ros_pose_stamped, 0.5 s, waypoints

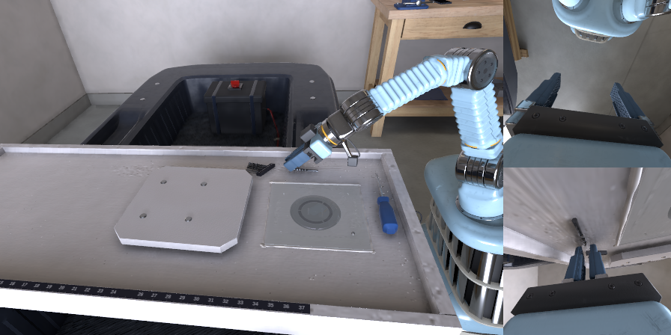R 229 -775 802, -8 -70 -71, 99 -12 0, 13. L 311 -32 961, 0 0 -100, 0 100 0, 94. Camera 925 -758 1298, -80 -14 -59, -13 99 -7
right_pose: {position: {x: 0.2285, y: -0.7753, z: 0.8023}, orientation: {x: 0.692, y: 0.614, z: -0.284, w: 0.252}}
right_gripper: {position: 0.0134}
left_pose: {position: {x: 0.3112, y: -0.0318, z: 0.9615}, orientation: {x: 0.000, y: -1.000, z: -0.001, w: 0.001}}
left_gripper: {position: 0.0940}

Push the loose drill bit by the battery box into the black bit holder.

right_pose: {position: {x: 0.2291, y: -0.7751, z: 0.7964}, orientation: {x: 0.692, y: 0.614, z: -0.284, w: 0.252}}
left_pose: {position: {x: 0.3113, y: -0.0317, z: 0.9614}, orientation: {x: 0.000, y: -1.000, z: -0.001, w: 0.001}}
